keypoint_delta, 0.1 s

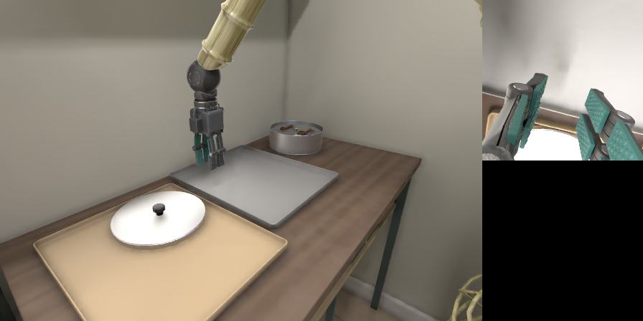R -95 311 731, 1 100 0, 74 -1 -67, 44. Base. Camera 408, -1 40 92, 100 1 0

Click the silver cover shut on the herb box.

R469504456498501499498501500 B500500500
